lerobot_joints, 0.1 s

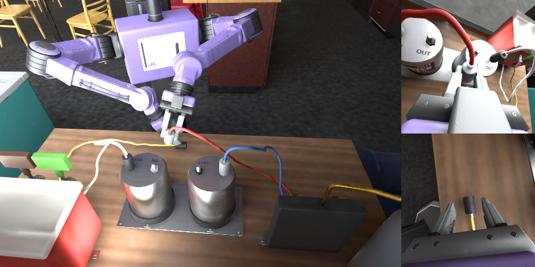R joints 118 40 51 121 85 38 -1, 451 -43 827, 20 46 -87, 92 -40 0, 56. L joints 114 13 74 80 -76 -50 67, 631 -97 1012, 55 -47 -68, -42 -87 26, 28. Torso joints 647. Base. Camera 1197 -170 1543, -70 21 -69, 32 95 -4
{"right_j1.pos": 118.0, "right_j2.pos": 39.7, "right_j3.pos": 51.1, "right_j4.pos": 121.1, "right_j5.pos": 85.0, "right_j6.pos": 37.8, "right_j7.pos": -1.4, "right_grip.pos": 59, "left_j1.pos": 113.8, "left_j2.pos": 13.4, "left_j3.pos": 74.5, "left_j4.pos": 80.0, "left_j5.pos": -75.8, "left_j6.pos": -50.0, "left_j7.pos": 67.0, "left_grip.pos": 30, "t1.pos": 646.7, "forward.pos": 0.0, "left.pos": 0.0, "turn_left.pos": 0.0}

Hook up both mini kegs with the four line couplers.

{"right_j1.pos": 118.0, "right_j2.pos": 39.7, "right_j3.pos": 51.0, "right_j4.pos": 121.1, "right_j5.pos": 85.0, "right_j6.pos": 37.8, "right_j7.pos": -1.5, "right_grip.pos": 59, "left_j1.pos": 110.3, "left_j2.pos": 9.3, "left_j3.pos": 75.2, "left_j4.pos": 73.9, "left_j5.pos": -83.2, "left_j6.pos": -42.2, "left_j7.pos": 55.7, "left_grip.pos": 19, "t1.pos": 646.8, "forward.pos": 0.0, "left.pos": 0.0, "turn_left.pos": 0.0}
